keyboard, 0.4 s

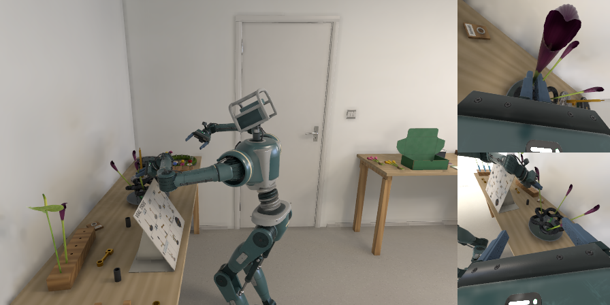R -235 507 1986, -54 34 -77, -83 -37 41, 110. L -518 599 1631, -85 49 18, -11 -50 86, 6. Base. Camera 837, 0 28 96, 100 0 0

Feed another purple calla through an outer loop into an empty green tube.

L> a1 f33 w19
